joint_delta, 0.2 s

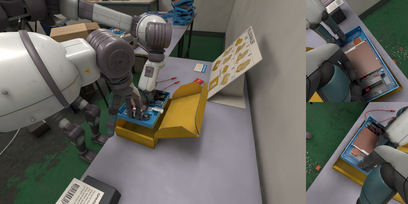R joints 113 47 -89 106 90 -81 -31, 662 -184 155, -1 -48 -88, 1 88 -48, 119, tips 21 -12 152, 30 131 153, 6 131 154. L joints 91 31 -64 99 78 -88 -29, 679 28 114, -1 32 -95, 2 95 32, 7, tips 24 -38 133, 26 -78 136, 8 -54 93. Torso joints 429. Base. Camera 878 -413 533, -29 66 -70, 93 36 -5

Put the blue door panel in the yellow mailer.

R500507498496494492493489t500500500i501501499m500487502 L499493500495494503499493t500501500i501510496m500500500 B500500500
